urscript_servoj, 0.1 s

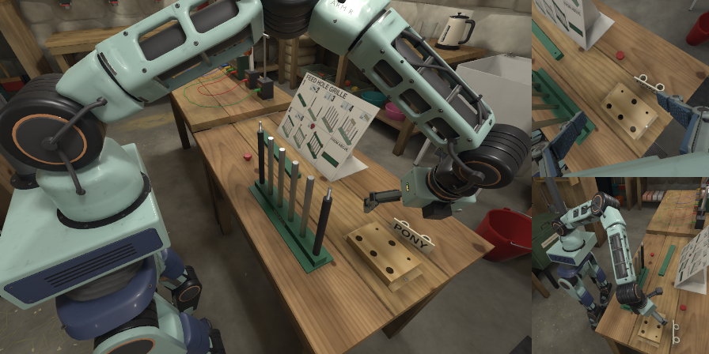R joints 9 63 -43 78 72 70 54, 591 -233 171, 26 36 -90, 80 -60 -1, 138. Torso joints 444. Base. Camera 124 -415 621, 37 66 -65, 86 -50 -1
servoj([0.1584, 1.1077, -0.7457, 1.3692, 1.2482, 1.2304, 0.9434])
rq_move(0)
set_torso([0.444])
set_base([0.000, 0.000, 0.0000])

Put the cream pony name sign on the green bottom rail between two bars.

servoj([0.1690, 1.1480, -0.6817, 1.4607, 1.5037, 1.0345, 1.0419])
set_torso([0.445])
